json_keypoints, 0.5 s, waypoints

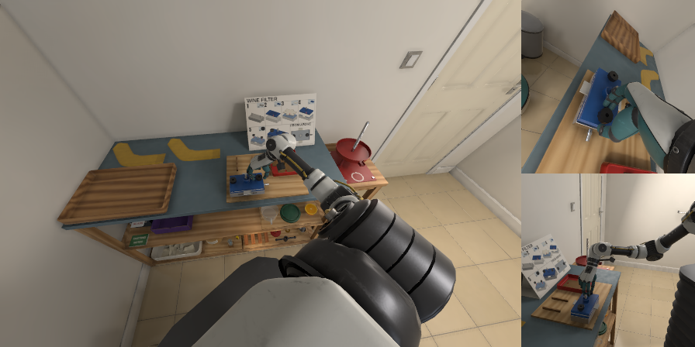R 450 -388 895, 0 0 -100, 67 74 0, 37, tips 15 20 124, 24 72 125, 7 73 125, -10 40 66, -22 40 59. Base. Head -41 50. Camera 50 -56 1539, 49 -42 -77, -65 -76 0
{"arm": {"points": [450.6, -388.7, 1014.8, 431.0, -409.7, 894.8, 469.3, -367.2, 894.7], "thumb": [15.1, 20.3, 124.3], "index": [23.6, 72.4, 125.0], "middle": [6.5, 72.6, 125.2], "ring": [-9.9, 40.2, 66.2], "little": [-21.7, 39.6, 59.4]}, "base": [0.0, 0.0, 0.000], "head": [-0.711, 0.868]}

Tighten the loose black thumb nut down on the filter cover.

{"arm": {"points": [450.0, -389.3, 1014.7, 434.1, -406.1, 894.7, 464.9, -371.9, 894.7], "thumb": [15.1, 25.3, 124.3], "index": [23.6, 69.6, 125.1], "middle": [6.5, 67.6, 125.2], "ring": [-9.9, 40.0, 65.4], "little": [-21.5, 39.6, 59.5]}, "base": [0.0, 0.1, 0.000]}
